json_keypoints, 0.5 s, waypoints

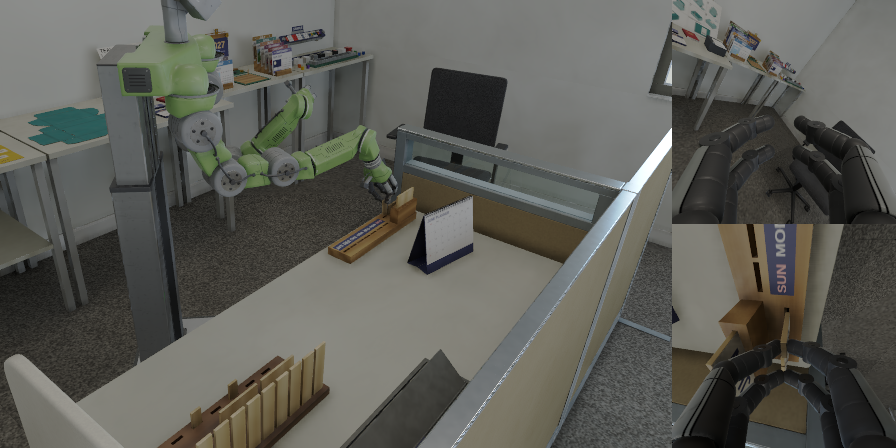R 686 72 98, 42 15 -89, -68 70 -20, 1, tips 18 -7 147, 18 9 147, -18 5 146, -18 -6 146. L 422 483 332, 11 98 -15, 82 0 58, 20, tips 19 18 147, 18 -18 147, -18 -18 147, -18 18 147. Base. Camera 229 -1612 939, 14 86 -48, 99 -14 4
{"right": {"points": [635.9, 53.4, 205.3, 693.4, 64.4, 100.0, 679.4, 78.9, 95.9], "thumb": [18.4, -7.4, 146.6], "index": [18.4, 9.2, 146.7], "middle": [-18.4, 5.0, 145.8], "ring": [-18.4, -5.7, 145.6]}, "left": {"points": [409.3, 364.9, 349.8, 438.5, 482.8, 343.3, 406.0, 482.9, 320.2], "thumb": [18.6, 17.7, 146.6], "index": [18.4, -18.2, 146.6], "middle": [-18.4, -18.0, 146.9], "ring": [-18.4, 18.1, 147.1]}, "base": [0.0, 0.0, 0.000]}

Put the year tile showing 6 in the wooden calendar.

{"right": {"points": [636.7, 50.2, 202.4, 694.0, 61.5, 97.1, 680.4, 75.5, 93.1], "thumb": [18.4, 6.1, 140.7], "index": [18.4, -9.4, 137.1], "middle": [-18.4, -10.8, 137.2], "ring": [-18.4, 10.0, 137.2]}, "left": {"points": [409.3, 365.0, 349.7, 438.5, 482.9, 343.3, 406.0, 482.9, 320.2], "index": [18.4, -18.4, 146.4], "middle": [-18.4, -18.5, 147.3], "ring": [-18.4, 18.6, 147.5]}}
